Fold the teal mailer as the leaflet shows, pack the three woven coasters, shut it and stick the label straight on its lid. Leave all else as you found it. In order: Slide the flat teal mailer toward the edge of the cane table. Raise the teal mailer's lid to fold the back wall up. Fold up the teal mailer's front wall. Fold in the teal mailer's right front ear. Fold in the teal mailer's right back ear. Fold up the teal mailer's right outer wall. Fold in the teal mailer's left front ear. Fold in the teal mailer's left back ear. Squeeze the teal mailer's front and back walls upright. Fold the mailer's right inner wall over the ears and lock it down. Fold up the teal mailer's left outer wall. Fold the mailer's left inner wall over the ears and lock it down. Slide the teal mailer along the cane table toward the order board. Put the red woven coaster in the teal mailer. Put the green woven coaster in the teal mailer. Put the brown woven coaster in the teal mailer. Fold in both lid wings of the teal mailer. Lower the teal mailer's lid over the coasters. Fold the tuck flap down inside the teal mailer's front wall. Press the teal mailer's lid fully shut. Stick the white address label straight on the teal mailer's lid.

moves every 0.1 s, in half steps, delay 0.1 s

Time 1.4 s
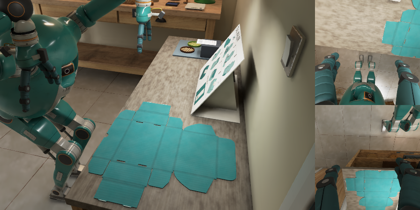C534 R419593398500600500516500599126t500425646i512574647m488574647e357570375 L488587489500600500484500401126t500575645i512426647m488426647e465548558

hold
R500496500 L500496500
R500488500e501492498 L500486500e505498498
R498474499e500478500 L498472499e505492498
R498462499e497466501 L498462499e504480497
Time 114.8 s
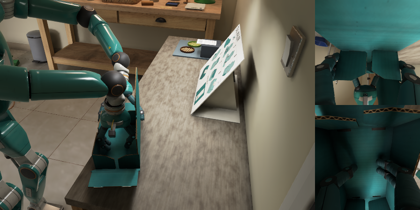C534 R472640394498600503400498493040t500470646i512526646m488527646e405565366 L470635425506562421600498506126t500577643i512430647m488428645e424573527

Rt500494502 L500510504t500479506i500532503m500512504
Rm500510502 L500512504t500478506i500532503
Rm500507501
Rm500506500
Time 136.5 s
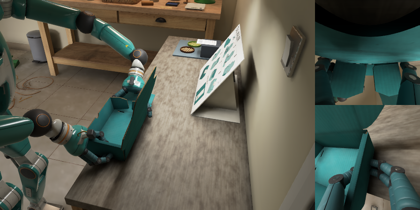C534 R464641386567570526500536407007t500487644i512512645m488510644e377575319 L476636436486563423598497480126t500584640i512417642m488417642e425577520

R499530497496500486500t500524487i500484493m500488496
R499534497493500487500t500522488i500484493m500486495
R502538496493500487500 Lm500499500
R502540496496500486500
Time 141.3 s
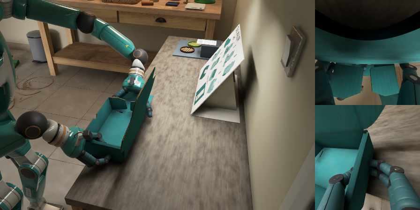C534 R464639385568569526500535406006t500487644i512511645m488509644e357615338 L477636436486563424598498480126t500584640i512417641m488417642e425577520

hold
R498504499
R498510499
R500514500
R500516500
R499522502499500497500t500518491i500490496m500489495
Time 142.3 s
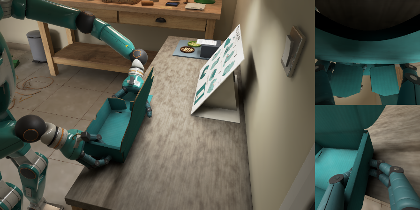C534 R464641385573564525503533406005t500487644i512510645m488508643e355616339 L476636436486563424598498480126t500584640i512417641m488417642e425577519

R501546498493500487500
R499546497494500486500
R500546496493498483500 Li500502501
R500546496494498486500 Li500503502
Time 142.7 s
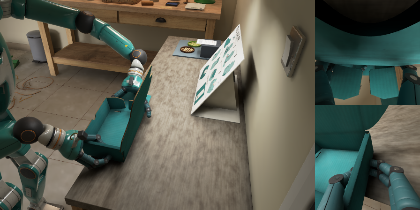C534 R464640385578559522504530405005t500488643i512510645m488508642e352619340 L476636436486563424598498480126t500584640i512415640m488417642e425577519

Li500504502
R501546494 Li500505502
R499544493498496490500 Li500505503
Li500505503
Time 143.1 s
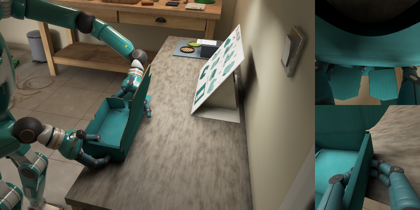C534 R464640385579558521504529404005t500488643i512511645m488509643e351620341 L476637436486563424598499480126t500584640i512415640m488417641e425578519

hold
Li500506503
hold
R500544496
R500536496
R498524495 Li500505503
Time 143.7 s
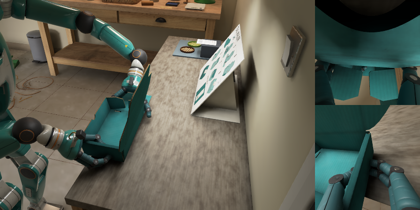C534 R464640385580557521504529404005t500488643i512511645m488509643e351620341 L476636436486563424598498480126t500584640i512417641m488417641e425577520

R500516496500496496500
R499512497503496506500
R500508500508496515500
R502504501510494519500
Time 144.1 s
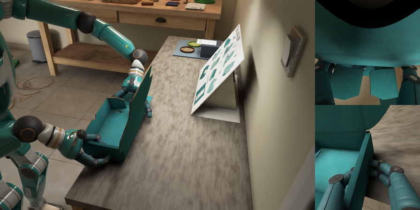C534 R464640385577561521503529404005t500488643i512511645m488509643e352619340 L476637436486563424598498480126t500584640i512418642m488417641e425577520

R498500504511494522500 Li500503501
R497498505510496524500 Li500502500
R500498504508498518500t500511495i500492497m500493497 Li500501500
R501500503506498510500t500501500i500500501m500500499 Li500499500
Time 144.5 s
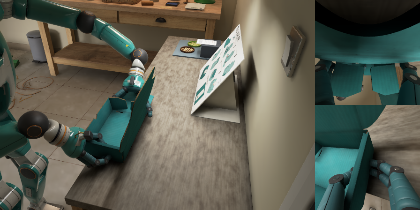C534 R463640385564572526498536407005t500487644i512510644m488509644e360613338 L477636436486563424598497480126t500584640i512421643m488417641e425577520

Rt500499500i500502501m500501500 Li500499500
R498504499t500498499i500504500m500503500 Li500498499
Rt500498499i500504500m500503500 Li500498499
Rt500493500i500511501m500509501 Li500498499
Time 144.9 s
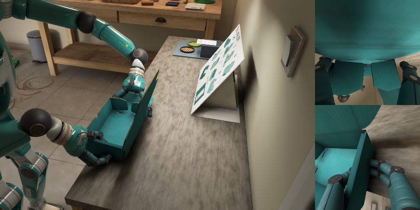C534 R464640385562573528498537407011t500483645i512512645m488511644e361613338 L477636436486563423598497480126t500583640i512419643m488417641e425577520

Rt500490500i500513501m500514502
Rt500490500i500510501m500515502
Rt500492500m500514502
Rm500513502
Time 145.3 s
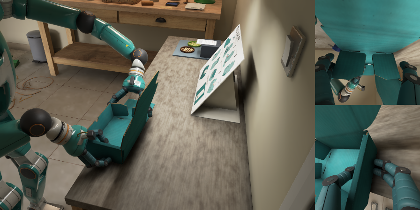C534 R464639386562573528498537407033t500473645i512524646m488521645e361613338 L477636436486563423598497480126t500583640i512418642m488417641e425577520

R500508500495504504500i500500501m500507502
R501510503490508510500t500509499i500494499m500498501
R502510505487510516500t500520495i500486496m500489498
R501510507484510517500t500528490i500481493m500483495
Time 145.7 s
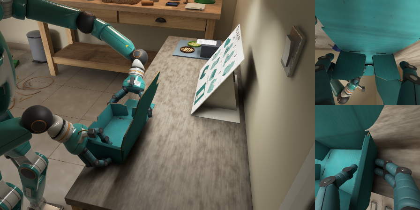C534 R464639386561575524494534406037t500469645i512524646m488523645e363612339 L477636436486563424598498480126t500583640i512418642m488417641e425577520

R502510510484510517500t500517494i500488496m500488497
R501508512484512517500t500510497i500491498m500491498
R501508512487512516500t500503500i500495499m500494499
R502510513486510518500t500500501i500496500m500496500e540476519
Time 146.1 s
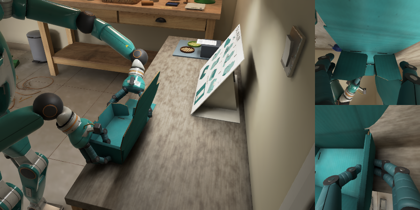C534 R464640387553584509483521404023t500480643i512520645m488520645e372609345 L476636436486563424598498480126t500583640i512418642m488417641e425577520

R502512513484510517500t500498502i500498500m500497500e544464512
R502512510484512517500t500498501i500499500m500499500e546460511
R500510504491508513500t500506499i500493499m500492498e532472508
R498510499499502506500t500516495i500486496m500486495e508490498
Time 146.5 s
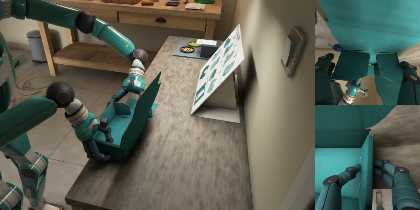C534 R465640388545589497474510404027t500476644i512521646m488520646e379602346 L477636436486563424598498480126t500583640i512418642m488417641e425577520

R497508494504498502500t500524490i500481493m500480492
R497506494
R497504494t500524490i500482494m500481493
R497502494i500483494m500483493
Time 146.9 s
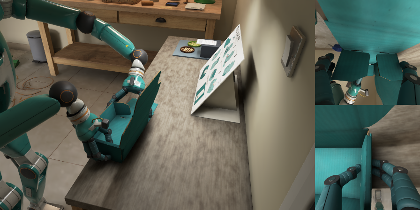C534 R464641387543590497474509404020t500479644i512516644m488515644e380601345 L477636436486563424598498480126t500583640i512418642m488417641e425577520

R497502494
Rm500483493
Rt500518493i500488496m500487495
Rt500516494i500490497m500489496
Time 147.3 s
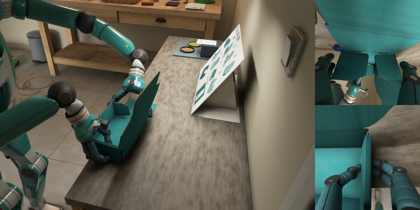C534 R464641386543590497474509404019t500479644i512516645m488515645e379601344 L477636436486563424598498480126t500583640i512418642m488417641e425577520

R499502497504498497500t500519493i500488496m500486495
R499502497509494491500t500521491i500485495m500484494
R500500496512492486500t500524489i500483494m500482493
R499500497515490485500
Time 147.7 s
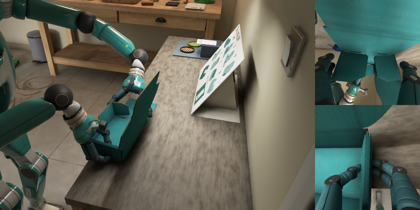C534 R464641386546589502477514404019t500479644i512516645m488515645e377602342 L477636436486563424598498480126t500583640i512418642m488417641e425577520

R499500497515490485500t500523490i500485494m500484493
R499500497515490485500t500519493i500488496m500487495
R499500497515490485500t500518493i500489496m500488496
R499500497515490485500i500489497m500489496
